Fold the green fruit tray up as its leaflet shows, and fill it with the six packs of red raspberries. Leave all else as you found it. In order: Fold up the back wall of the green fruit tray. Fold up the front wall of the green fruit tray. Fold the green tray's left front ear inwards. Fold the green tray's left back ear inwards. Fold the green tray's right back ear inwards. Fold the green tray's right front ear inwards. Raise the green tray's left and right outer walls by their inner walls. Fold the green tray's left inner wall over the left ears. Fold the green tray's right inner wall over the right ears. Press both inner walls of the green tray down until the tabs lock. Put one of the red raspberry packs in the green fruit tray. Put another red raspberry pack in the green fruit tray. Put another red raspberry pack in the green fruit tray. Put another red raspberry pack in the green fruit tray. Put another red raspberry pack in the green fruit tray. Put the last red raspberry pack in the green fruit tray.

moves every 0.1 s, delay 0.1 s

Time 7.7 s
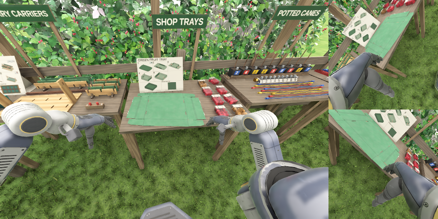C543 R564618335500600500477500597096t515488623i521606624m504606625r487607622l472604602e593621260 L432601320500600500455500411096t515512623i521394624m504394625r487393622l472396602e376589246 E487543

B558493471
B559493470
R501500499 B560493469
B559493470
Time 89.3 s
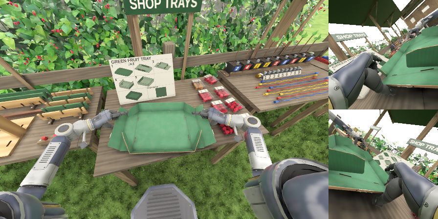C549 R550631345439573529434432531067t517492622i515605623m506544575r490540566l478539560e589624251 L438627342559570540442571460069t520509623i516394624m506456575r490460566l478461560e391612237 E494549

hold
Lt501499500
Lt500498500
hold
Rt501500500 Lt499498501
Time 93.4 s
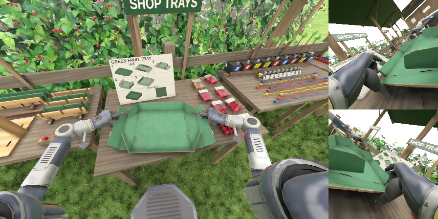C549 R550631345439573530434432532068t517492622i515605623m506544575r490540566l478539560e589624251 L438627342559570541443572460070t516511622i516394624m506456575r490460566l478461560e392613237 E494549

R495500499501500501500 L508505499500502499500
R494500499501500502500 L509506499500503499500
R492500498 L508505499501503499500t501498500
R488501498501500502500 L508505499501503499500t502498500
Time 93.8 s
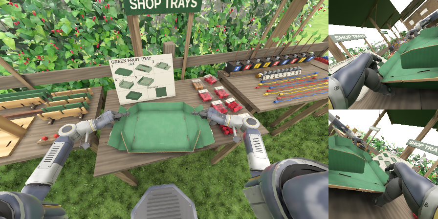C549 R548631345438572530435431531068t516492622i515605623m506544575r490540566l478539560e588625251 L441629342561569539442573463070t517510622i516394624m506456575r490460566l478461560e393614239 E494549

R484501498501500503500t501500500 L509504499500503499500t501498500
R484500498502501504500 L508503499500502500500t500498501
R484501498502500504500 L508503499500502500500t502498501
hold
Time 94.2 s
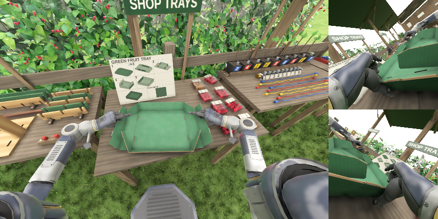C549 R543630345435569531438428530069t515491622i515605623m506544575r490540566l478539560e584627250 L443631341563569537441573465071t515511622i516394624m506456575r490460566l478461560e393614241 E494549

R493502499 L504502500t503497501
Lt501496501
Lt503497501
Lt503497501
Rt502501500 Lt501497501
Lt499496501
Lt503497501
Rt503501501 Lt502497501
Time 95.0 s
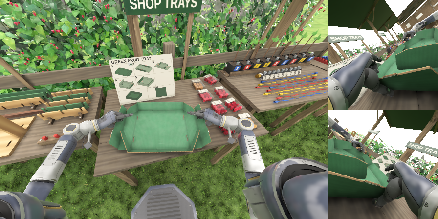C549 R543630345434569531438427529069t516490622i515605623m506544575r490540566l478539560e584627250 L443631342563569536441573466071t515511622i516394624m506456575r490460566l478461560e393614241 E494549

hold
Lt499496501
Lt504497501
Lt504497501
Lt503497501
Lt502497501
Lt499496501
Lt504497501
Lt504497501
Lt504497501
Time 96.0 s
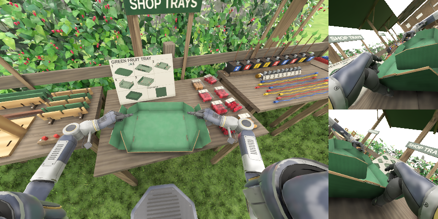C549 R543630345435569531438427529070t517490622i515605623m506544575r490540566l478539560e584627250 L443631342563569536441573466071t515511622i516394624m506456575r490460566l478461560e393614241 E494549

Lt503497501
Lt501497501
Lt499496501
Lt504497501
Lt504497501
Lt500497501
Lt504497501
Lt504497501
Lt504497501
Lt500496501
Lt504497501
Lt503497501
Lt500496501
Lt504497501
Rt501502500 Lt503497501
Lt504497501
hold
Lt502497501
Lt503497501
Lt500496501
hold
Lt504497502
hold
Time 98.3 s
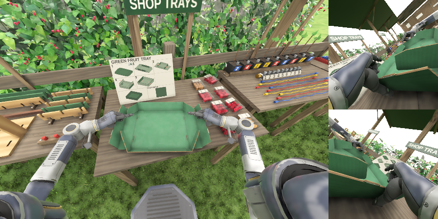C549 R542630345434569531438427529069t516491622i515605623m506544575r490540566l478539560e584627250 L443631341563569536441573466071t514511621i516394624m506456575r490460566l478461560e393614241 E494549

Lt503497501
Lt499496501
Rt502501500 Lt504496501
Lt503496501
Lt502496501
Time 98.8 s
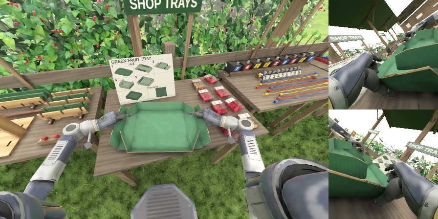C549 R542630345434569531438427529069t517490622i515605623m506544575r490540566l478539560e584627250 L443631341563569536441573466071t515512621i516394624m506456575r490460566l478461560e393614241 E494549

Lt504496501
hold
R496500499 L503499499t503496502
R495496499 L504495499t502496501
R493492499 L506490499t502496501
R492488499 L507486499t504496501e495496500
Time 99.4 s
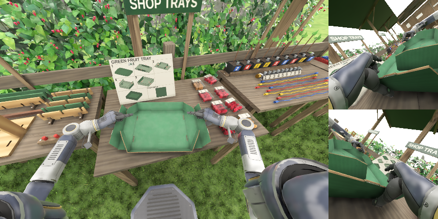C549 R542629345434569531438427529069t516490622i515605623m506544575r490540566l478539560e584627250 L444630341563569536440573466072t515513621i516394624m506456575r490460566l478461560e393614241 E494549

R490484499t502502501e502499500 L509483499e494494501
R487481498e502498500 L513481499t504495502
R484480498e501499501 L517480499t500494502
R480482498 L521482500t503494502
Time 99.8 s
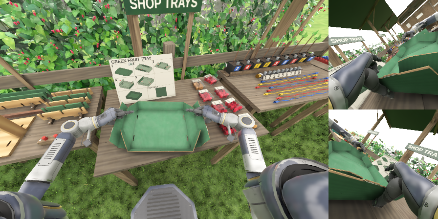C549 R538622345435569532438427529072t515488622i515605623m506544575r490540566l478539560e585626251 L447622341563569537440573466074t514515621i516394624m506456575r490460566l478461560e390611241 E494549

R477486498 L524485500t506494502
R474491497r500500499 L527490499t506494502
R471495497 L529495499e502502506
R470498497 L530499499t504492503e503503508
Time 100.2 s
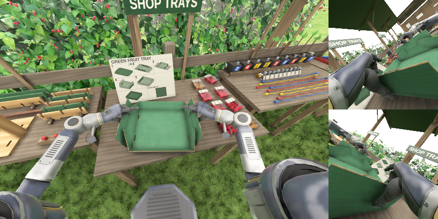C549 R529617344435569532438427529073t514487622i515605623m506544575r490541567l478539560e584627252 L457617342562569537440572466076t513516620i516394624m506456575r490460567l478461560e390611244 E494549

R473501498 L527501499t506491503e505504507
R483501498 L518502499t506490504
Rm500500499 Lt502489504r500501499
Lt506490504
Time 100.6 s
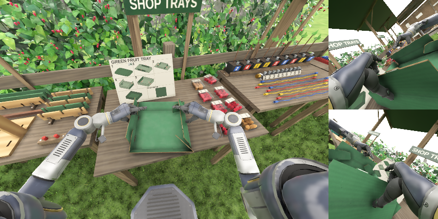C549 R521617344435569532437428529073t513487622i515605623m506544575r490540566l478539559e581628252 L465617342562569537440572466077t513517619i516394624m506456575r490459567l478461560e390611246 E494549

Lt505490504
Lt506490504
Lt504490504r500502499
Lt501489503
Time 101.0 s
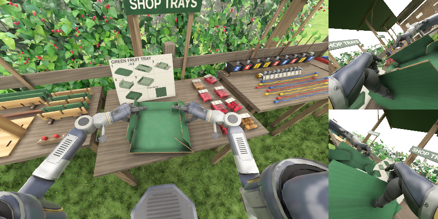C549 R520617344435569532438427529073t513487622i515605623m506544574r490540566l478539559e581628252 L465617342562569537440572466076t513517620i516394624m506456575r490459566l478461560e390611246 E494549

Lt506490503
Lt505490503
Lt501490503
Lt504491503
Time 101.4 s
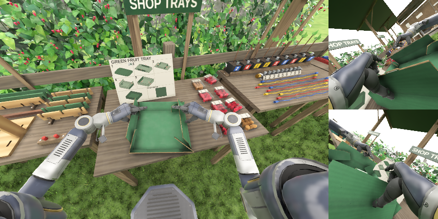C549 R520617344435569532438427529073t513487622i515605623m506544574r490540566l478539559e581628252 L465617342562569537440572466076t513517620i516394624m506456575r490460566l478461560e390611246 E494549

Lt504491503
Lt501491503r501501499
Lt506492503
Lt505492503
Lt506492503
Lt505491503
Lt504491503
Lt503491503r500501499
Lt501491503
Lt505491503
hold
Lt503491504
Lt505491503
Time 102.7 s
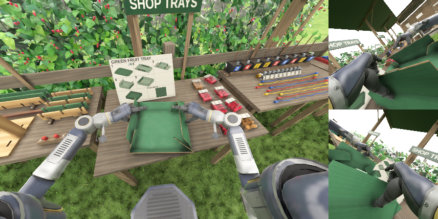C549 R520617344435569532438427529073t513487622i515605623m506544574r490540566l478539559e581628252 L465617342562569537440572466076t514517620i516394624m506456575r490460566l478461560e390611246 E494549

Lt501490503r500501500
Lt506491503
Lt505491503
Lt502491503
Lt505491504
Lt504491503
Lt506491503r499502500
Lt505491503
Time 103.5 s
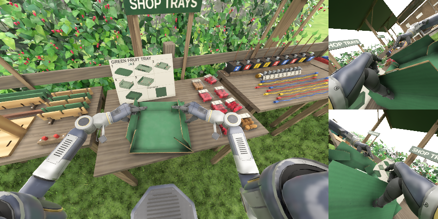C549 R520617344435569532438427529072t513487622i515605623m506544574r490540566l478539559e581628252 L465617342562569537440572466076t513516620i516394624m506456575r490460566l478461560e390611246 E494549

Lt503491503
Lt501490503
Lt506491503r500501501
Lt506491503
Lt505491503r501500501
Lt501491503
Lt505491503
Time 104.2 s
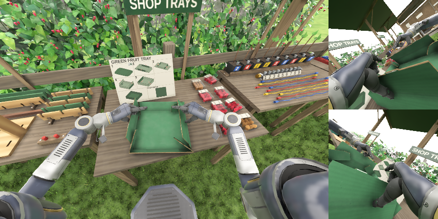C549 R520617344435569532438427529072t513487622i515605623m506544574r490540566l478539559e581628252 L465617342562569537440572466075t514516620i516394624m506456575r490460566l478461560e390611246 E494549

Lt504491503
Lt506492503
Lt505492503
Lt501491503
Lt504491503
Lt504491503
Lt501491503r500501500
Lt506492503
Lt505492503
Lt504491503
Lt501491503
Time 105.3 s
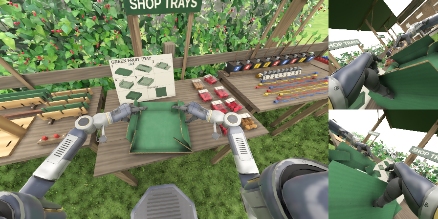C549 R520617344435569532438427529072t513487622i515605623m506544574r490540566l478539559e581628252 L465617342562569537440572466075t513516620i516394624m506456575r490460566l478461560e390611246 E494549

Lt505492503
Lt505492503r500500499
Lt506492503
hold
Lt504492503r500501500
Lt501491503
Lt505492503
Lt505492502
Lt502492502
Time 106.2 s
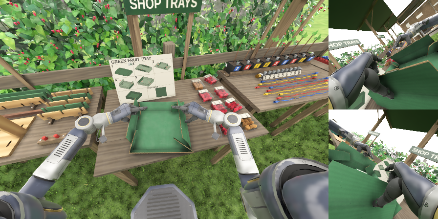C549 R520617344435569532438427529072t513488622i515605623m506544574r490540566l478539559e581628252 L465617342562569537440572466075t514516621i516394624m506456575r490460566l478461560e390611246 E494549

Lt505492502
Lt504492503
L502502499t505492503
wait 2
Lt501492502r501501500
Lt505492503
Lt504492503
Rt505504501 Lt505493503r500502500
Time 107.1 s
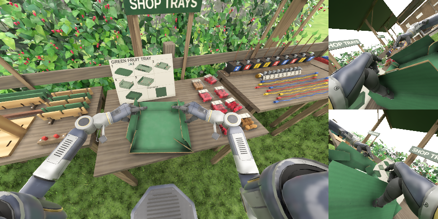C549 R520617344435569532438427529072t514488622i515605623m506544574r490540566l478539559e581628252 L465617342562569537440572466075t514516620i516394624m506456575r491460566l478461560e390611246 E494549

hold
Lt503492502
Lt505492502
Lr500501500
Lt503492503
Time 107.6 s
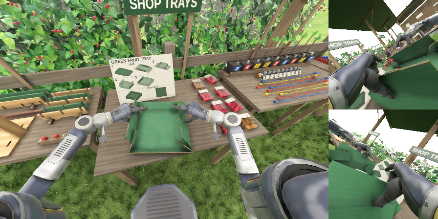C549 R520617344435569532438427529072t514488622i515605623m506544574r490540566l478539559e581628252 L465617342562569537440572466075t514516620i516394624m506456575r490460566l478461560e390611246 E494549

Lt500492503
Lt505493503
hold
Lt505492503
Lt503492503
Lt505492502r499500501
hold
Lt503492502
Lt505493503
R497500499 L502502499501498499500t505493503
L503501499503495500500t503493503r501501500
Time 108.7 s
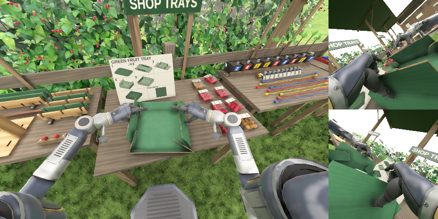C549 R520617344435569532438427529072t514488622i515605623m506544574r490540566l478539559e581628252 L465617342562569537440572466075t513515620i516394624m506456575r489460566l478461560e390611246 E494549

L504501498505494501500t505493502
L504500497505493502500
L503499498505493502500t503492502
L503498498506493501500t505494502r500499500
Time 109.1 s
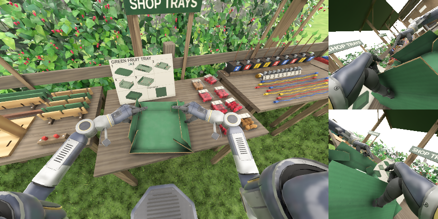C549 R520617344435569532438427529072t514488622i515605623m506544574r490540566l478539559e581628252 L465617342555569548440572466074t514515621i516394624m506456575r490461566l478461560e392613240 E494549

L503498498504495501500t504493502
Lm500500499
Lt504493503
Lt502493503
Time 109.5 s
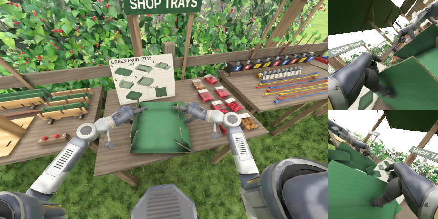C549 R520617344435569532438427529071t515488622i515605623m506544574r490540566l478539559e581628252 L466617342551568554440572465075t514515620i516394624m506456574r490460566l478461560e392614238 E494549

L502499498t504493503m500501500
Lt504493502m500501500
Lt506493502
hold
hold
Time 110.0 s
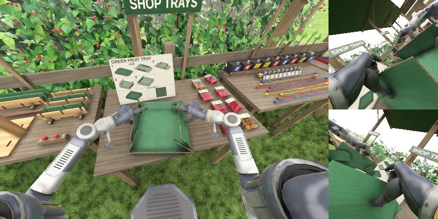C549 R520617344435569532438427529071t515488622i515605623m506544574r490540566l478539559e581628252 L466617342551567554440572466075t513516620i516394624m506457574r490460566l478461560e392614238 E494549

Lt504493503
Lt503492503
Lt501492503
Lt505492502
Lt506493502
hold
Lt505493503
Lt505493503
Lt504492503
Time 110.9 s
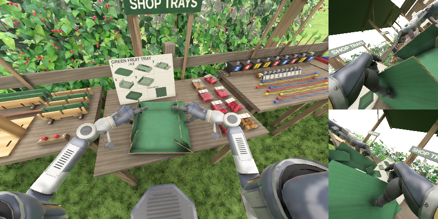C549 R520617344435569532438427529071t515488622i515605623m506544574r490540566l478539559e581628252 L466617342551567554440572466075t513516620i516394624m506457574r490460566l478461560e392614238 E494549

Lt501492502m500499500
Lt505492502
Lt505493502
Lt505493503
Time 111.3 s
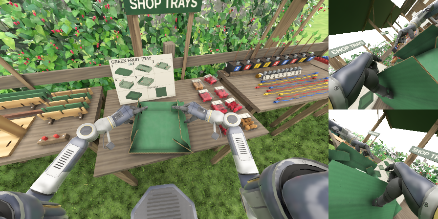C549 R520617344435569532438427529071t515489622i515605623m506544574r490540566l478539559e581628252 L466617342551567554440572465075t513515620i516394624m506456574r490460566l478461560e392614238 E494549

hold
Lt506493503m500501500
Lt504493502
Lt501493502
Lt505493502
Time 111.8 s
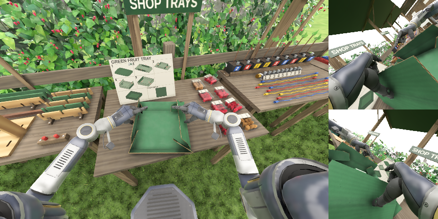C549 R520617344435569532438427529071t515489622i515605623m506544574r490540566l478539559e581628252 L466617342551567554440572465074t513515621i516394624m506456574r490460566l478461560e392614238 E494549

Lt502493502
Lt506494502
Lt505493502
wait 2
Lt506494503
hold
Lt504493502
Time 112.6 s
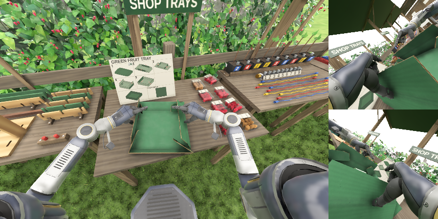C549 R520617344435569532438427529071t515489622i515605623m506544574r490540566l478539559e581628252 L466617342551567554440572466074t513515621i516394624m506457574r490460566l478461560e392614238 E494549

Lt501493502
Lt505493502
Lt504494502
Lt506494502
hold
Lt503493502
Lt505493502
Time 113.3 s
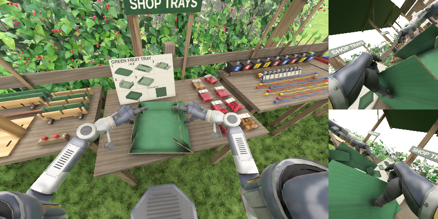C549 R520617344435569532438427529071t515489622i515605623m506544574r490540566l478539559e581628252 L466617342551567554440572465074t514515620i516394624m506457574r490460566l478461560e392614238 E494549

Lt501493502
Lt505494503
Lt504494503
Lt506494503
Lt505493502
hold
Lt501493502
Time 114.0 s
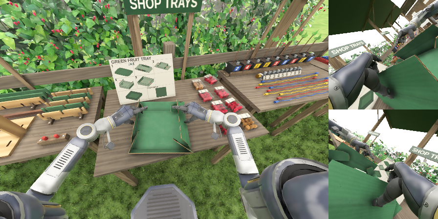C549 R520617344435569532438427529071t515489622i515605623m506544574r490540566l478539559e581628252 L466617342551567554440572465074t514515621i516394624m506457574r490460566l478461560e392614238 E494549

Lt505494502
Lt501494502
R499499499 Lt506494502
R506498499 L494499498e500501497
R516497499 L484498498t505494502e500500493
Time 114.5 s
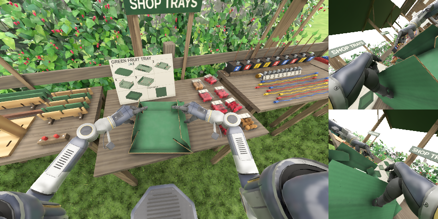C549 R521617344434568532438427529070t516489622i515605623m506544574r490540566l478539559e582628252 L465616342551567554440572466072t515513621i516394624m506457574r490460566l478461560e392614238 E494549

R522499500 L477499499e501501492
R523502500 L476501498t498497501e502501492
R523504500 L476505498t498501501e502502492
R523506500 L476508499t497503500e503502493
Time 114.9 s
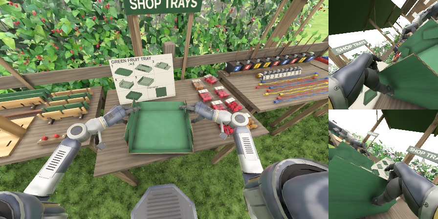C549 R530617344434568532439427529068t518491623i515605623m506544574r490540566l478539559e583627252 L456616342551567554441573466068t516509623i516394624m506456574r490460566l478461560e393614235 E494549

R526502501499500499500t498498501 L473505500497500499500t500503500e497497497
R531496501499500498500t497497500 L468500502493500498500e488489502
R534492501499500497500t497497500 L464494503491500497500t501501500e484483505
R535490501499500497500 L464491503491500497500e483481506
